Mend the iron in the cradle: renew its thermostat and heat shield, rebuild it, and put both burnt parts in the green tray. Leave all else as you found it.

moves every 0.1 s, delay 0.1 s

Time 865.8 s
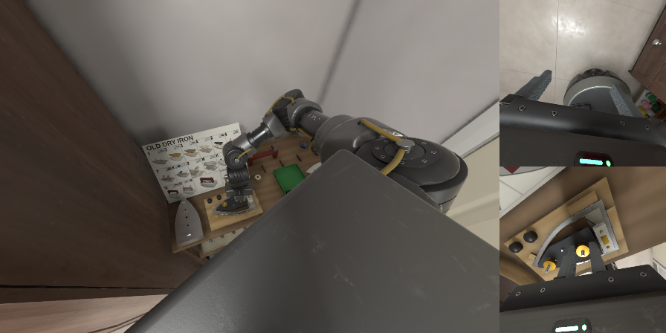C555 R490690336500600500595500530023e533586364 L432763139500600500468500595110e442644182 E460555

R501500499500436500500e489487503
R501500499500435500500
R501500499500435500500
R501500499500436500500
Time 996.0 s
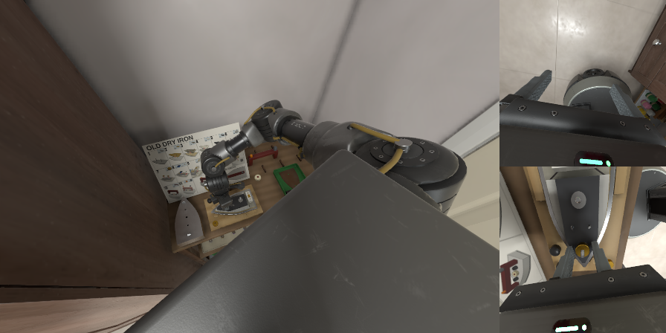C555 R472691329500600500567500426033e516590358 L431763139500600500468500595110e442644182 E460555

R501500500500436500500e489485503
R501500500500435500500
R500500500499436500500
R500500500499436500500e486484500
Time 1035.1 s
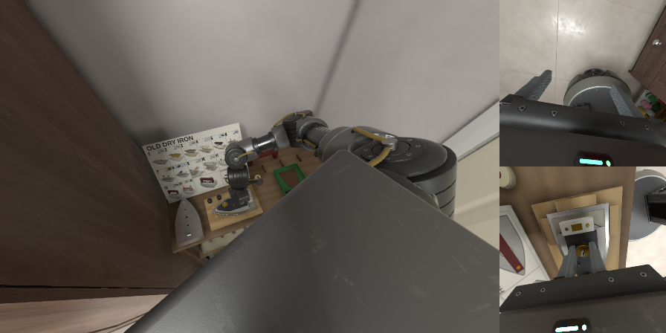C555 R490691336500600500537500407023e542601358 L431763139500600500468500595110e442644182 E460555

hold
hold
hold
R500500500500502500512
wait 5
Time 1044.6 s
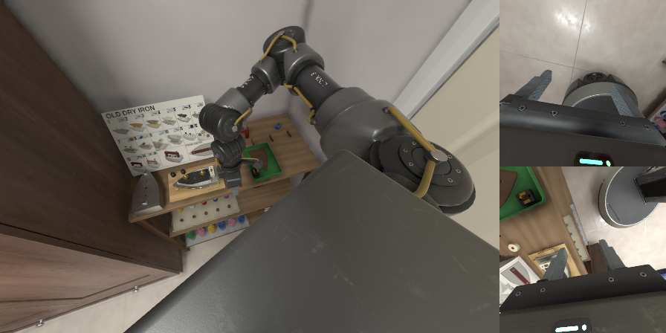C555 R486645330500600500520500402060e523551370 L431763139500600500468499595110e441644182 E460555

B562502528
B562502527
R500500500 B556502525
B549502522
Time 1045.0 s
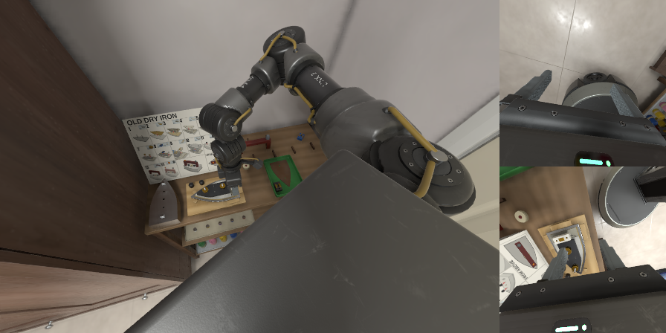C555 R486645330500600500520500402060e524551369 L432763139500600500468500595110e442644182 E460555

B537502517
B524502512
B510502507
hold
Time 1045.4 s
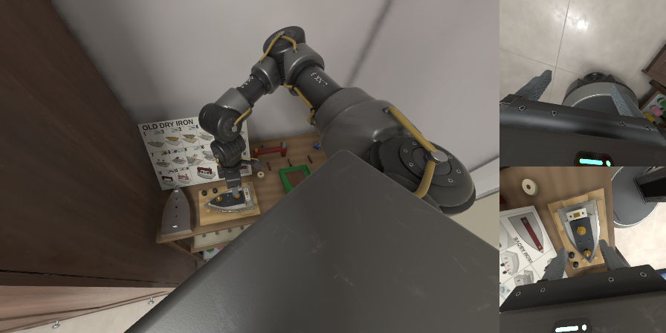C555 R487646329500600500520500402060e525551369 L432763138500600500468500595110e443644181 E460555

R503498498
L500500500
hold
R499501501
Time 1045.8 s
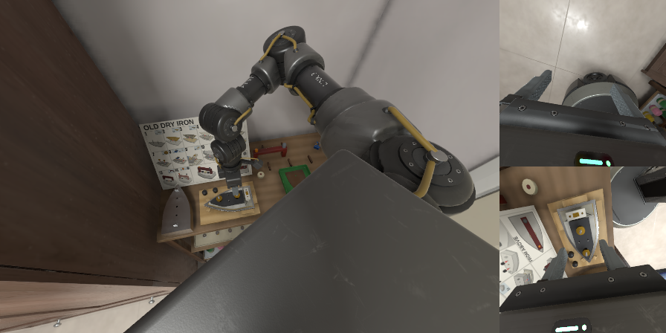C555 R486645330500600500520500402060e524551370 L432763139500600500468500595110e442644182 E460555

hold
hold
hold
hold
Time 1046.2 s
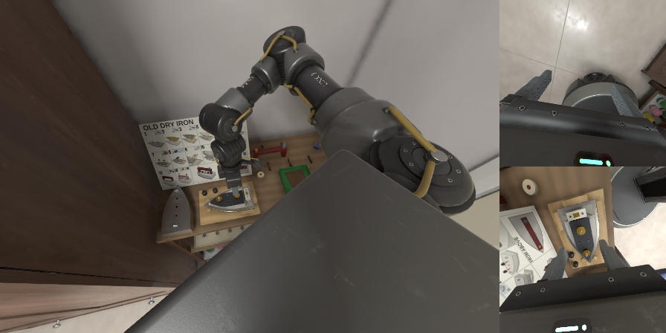C555 R486645330500600500520500402060e524551370 L431763139500600500468500595110e442644182 E460555

hold
R497507502 B500500500
R496513503
R496517502
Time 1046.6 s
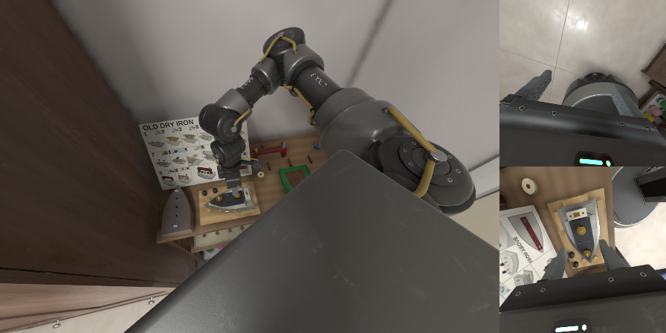C555 R486648330500600500520500402060e524553370 L431763139500600500468500595110e442644182 E460555

R498515501
R499510501
hold
hold
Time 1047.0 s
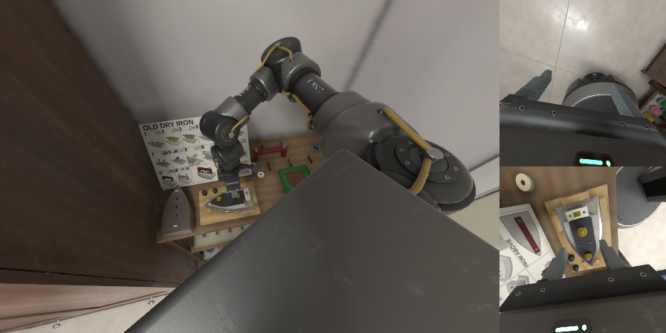C555 R485652331500600500520500402060e523557369 L432763139500600500468500595110e442644182 E460555

hold
hold
R507500505
R516500512500501500500
R529499521500503500500
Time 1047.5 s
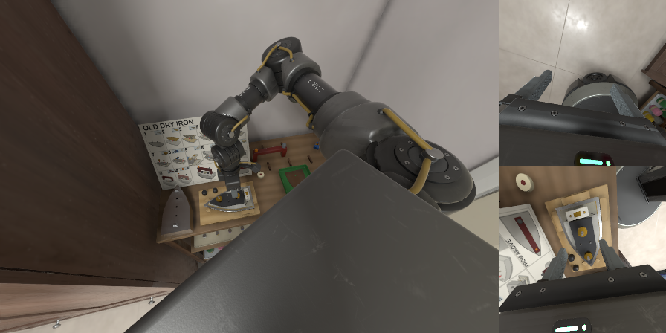C555 R487652332500600500520500402060e527557370 L432763139500600500468500595110e442644182 E460555

R539498529500505500500
R547498535500507500500e566491507
R552497539500508500500
R555497540500510500500
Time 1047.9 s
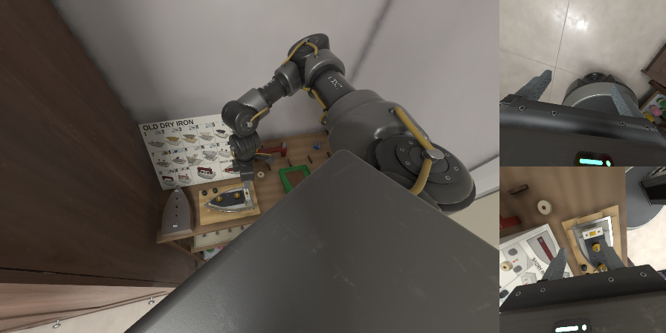C555 R502651343500600500512500401060e551554372 L432763139500600500468500595110e442644182 E460555

R555496541500511500500
R555497541500513500500
R555497542500514500500
R555497541500515500500e557495479
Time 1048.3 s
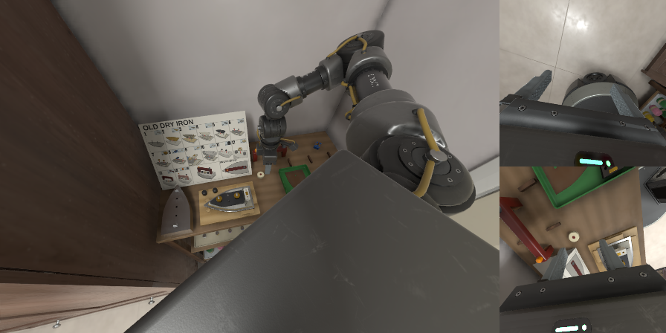C555 R524650360500600500496500400060e580553367 L431763139500600500468500595110e442644182 E460555

R556497542501516499500e550494477
R555498541501516499500
R554500541500516500500
R555501542500516500500
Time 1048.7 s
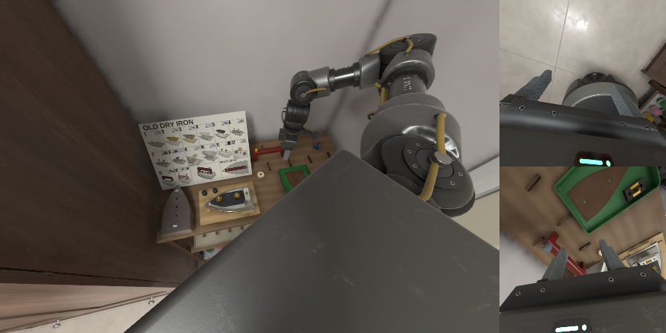C555 R545649376500600500476500403060e598552358 L431763139500600500468500595110e442644182 E460555

R556502542500516500500
R555504541501514499500
R554507541501512499500
R553511541501510499500
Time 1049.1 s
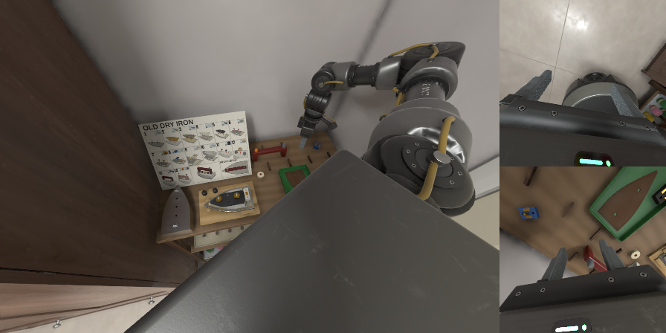C555 R567650392500600499456499410060e604553353 L431763139500600500468500595110e442644182 E460555

R551516540501509500500e491503508
R546522535501507499500
R538526530501505499500
R526529521500503499500
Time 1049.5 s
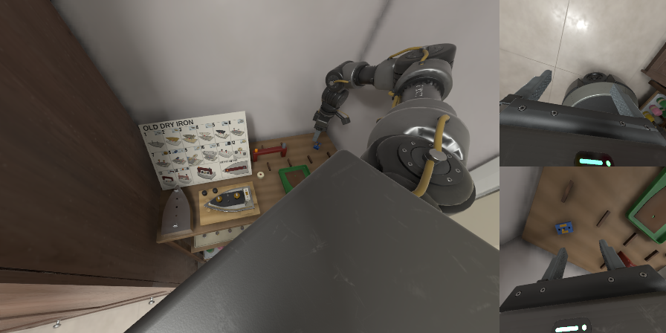C555 R587657407500600500446499416060e599556357 L431764139500600500468500595110e442644181 E460555

R516529514501502500500
R507525507
R503518502
R500509500
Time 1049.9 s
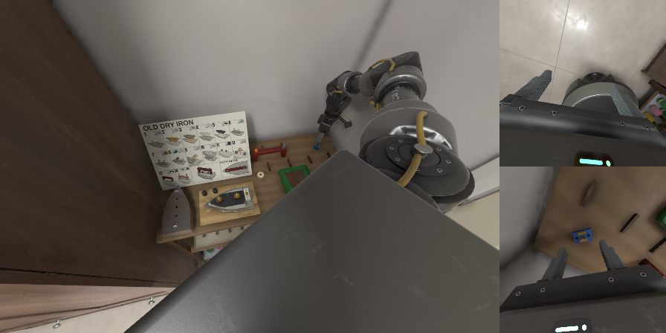C555 R593668412499600500444500417060e593562360 L432763139500600500468500595110e442644181 E460555

hold
hold
hold
hold
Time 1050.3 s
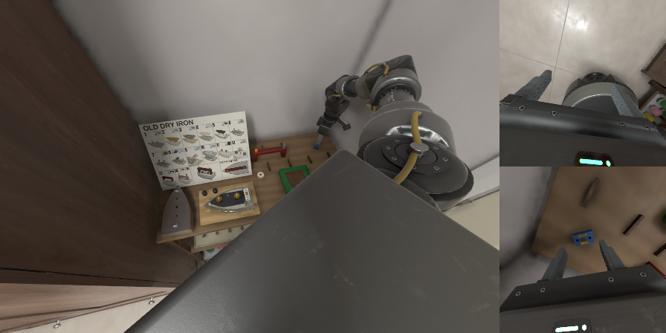C555 R593669412500600500444500417060e593563360 L432764139500600500468500595110e442644181 E460555

R499509499
R498519499
R498526498
R499526499
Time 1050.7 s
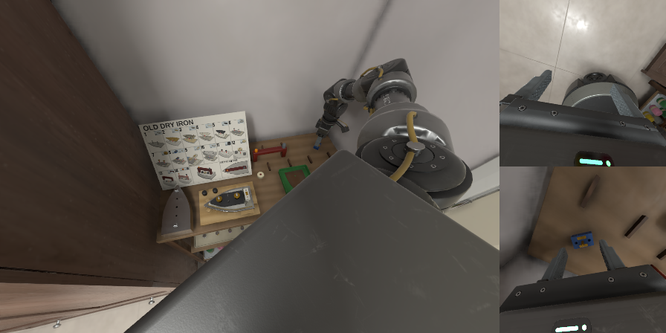C555 R593675411500600500444500417060e590567361 L431764139500600500468500595110e442644181 E460555

R500521500
R500515500
R500508500
hold
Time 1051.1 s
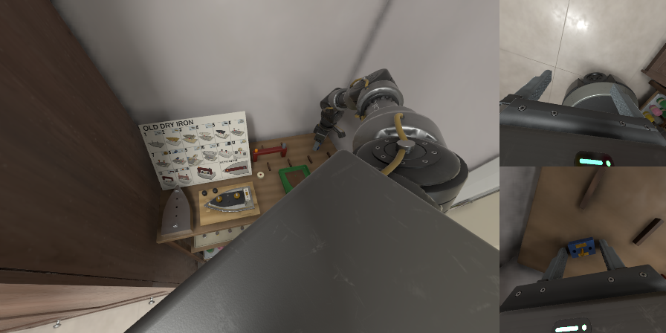C555 R593682411500600500444500417060e587572361 L431763139500600500468500595110e442644181 E460555

hold
R500499500499500500477
hold
hold
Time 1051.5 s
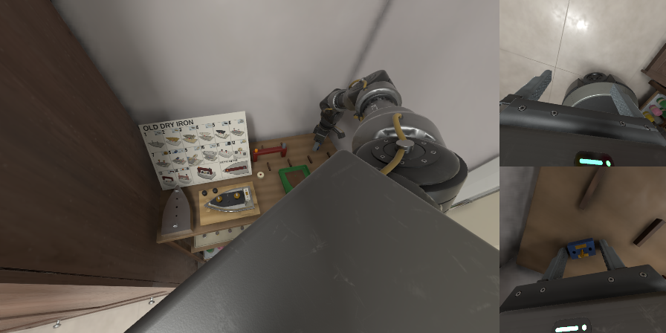C555 R592682411500600499444499417054e586573361 L431764139500600500468500595110e442644181 E460555

hold
hold
hold
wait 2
R500491500
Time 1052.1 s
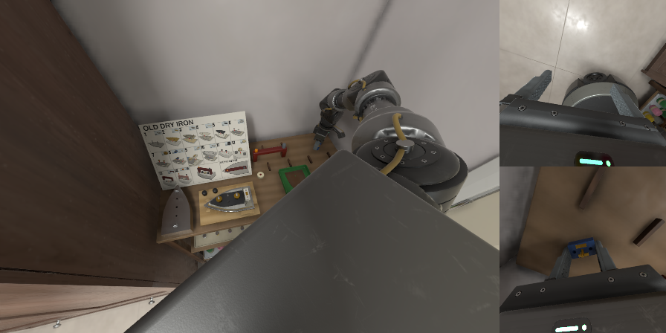C555 R593682411500600499444499417043e586573361 L431764139500600500468500595110e442644181 E460555

R499481498
R492468494501499500500
R483460487
R469458478500498500500
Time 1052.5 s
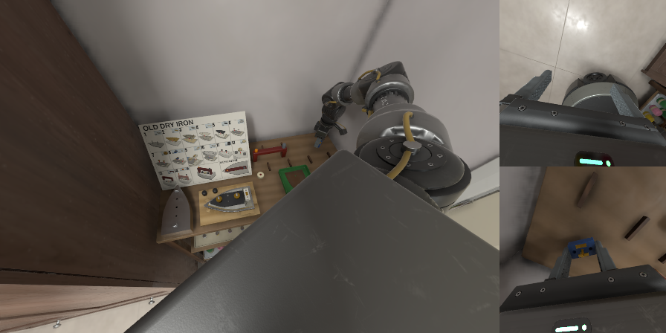C555 R590671409500600501445501417043e594563359 L431763139500600500468500595110e442644181 E460555

R459461471499496500500e524473489
R452467466499494500500e517480491
R448473463499493500500
R447478461499491500500
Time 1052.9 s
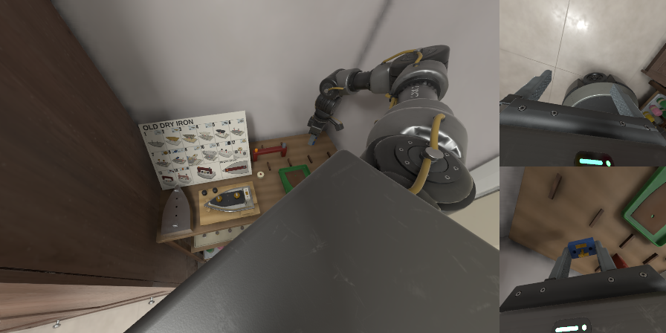C555 R573658397500600501450501413043e602554355 L431763139500600500468500595110e442644182 E460555

R445482461499489500500
R445485461499487500500
R444488460499486500500
R444491460499485500500e473494518
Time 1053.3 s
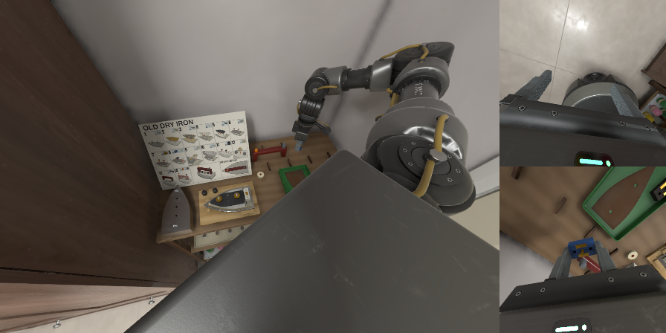C555 R551651382501600501466501406043e599553357 L431763139500600500468500595110e442644182 E460555

R444493459499484500500
R444494460499483500500
R444495459499483500500
R444497459499483501500
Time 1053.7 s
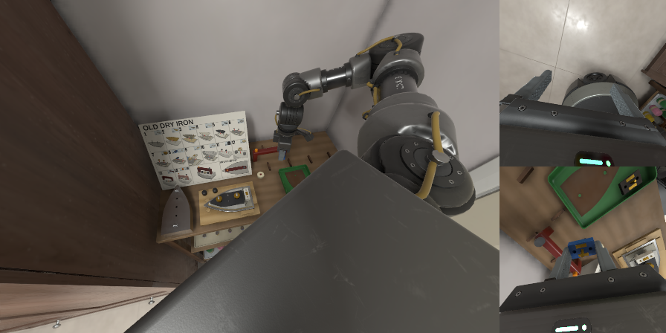C555 R529649366501600500487500401043e583552366 L431763139500600500468500595110e442644182 E460555

R444499460499484501500e439499519
R445501460500486500500
R445502460500487500500
R444505459500489500500
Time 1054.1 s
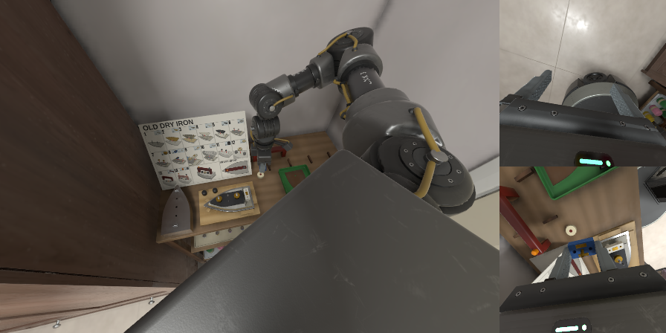C555 R508649350500600500507500400043e557553372 L432763139500600500468500595110e442644182 E460555

R445508460499491500500
R447511462500493500500
R451515464500494501500e433513489
R459520470500496501500
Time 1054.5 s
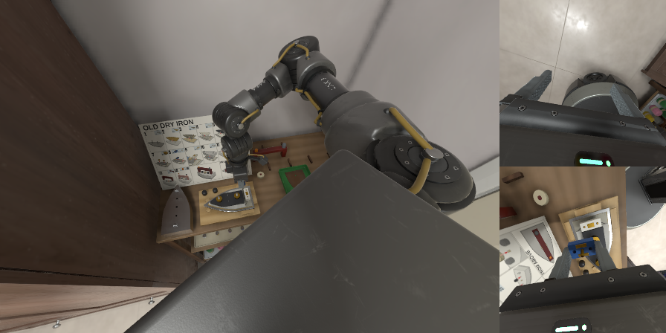C555 R487653335501600500518500402043e528558370 L432763139500600500468500595110e442644182 E460555

R470524478
R483527487500499500500
R493528495
R499524499
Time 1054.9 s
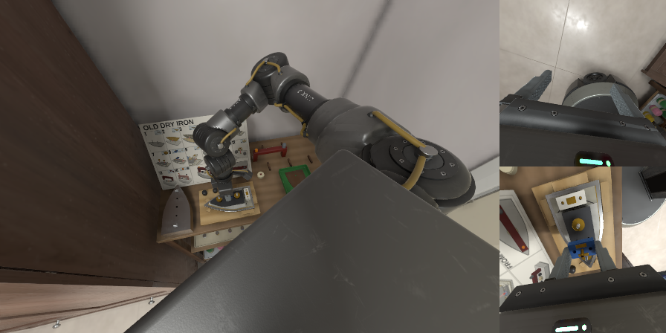C555 R478663329501600500520500402043e517566366 L432763139500600500468500595110e442644182 E460555

R500516500
R500508500
hold
hold
